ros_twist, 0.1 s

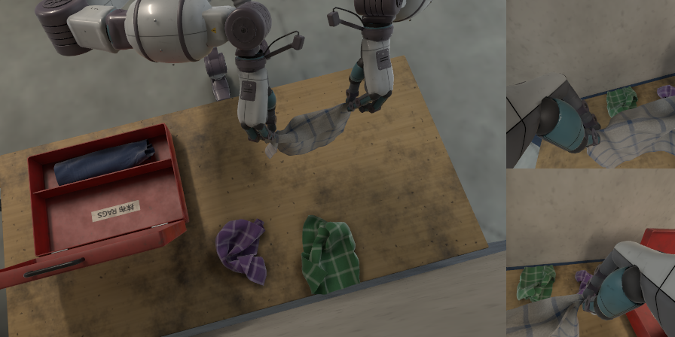R 828 -68 1177, 19 23 -95, 79 -61 0, 0, tips 21 50 154, 29 68 155, 6 63 155. L 825 151 1173, 4 -23 -97, -99 -13 -1, 0, tips 22 -47 154, 31 -63 155, 6 -62 154. Base. Camera 1165 -187 2020, -29 6 -96, 31 95 -4

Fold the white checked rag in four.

right_twist: {linear: {x: -0.098, y: -0.073, z: -0.040}, angular: {x: -0.02, y: 0.04, z: 0.11}}
right_gripper: {position: 0.000}
right_thumb: {thumb_x: 0.000, thumb_y: 0.000, thumb_z: 0.000}
right_index: {index_x: 0.000, index_y: 0.000, index_z: 0.000}
right_middle: {middle_x: 0.000, middle_y: 0.000, middle_z: 0.000}
left_twist: {linear: {x: -0.098, y: -0.075, z: -0.035}, angular: {x: 0.04, y: 0.01, z: 0.00}}
left_gripper: {position: 0.000}
left_thumb: {thumb_x: 0.000, thumb_y: 0.000, thumb_z: 0.000}
left_index: {index_x: 0.000, index_y: 0.000, index_z: 0.000}
left_middle: {middle_x: 0.000, middle_y: 0.000, middle_z: 0.000}
cmd_vel: {linear: {x: 0.000, y: 0.000}, angular: {z: 0.00}}
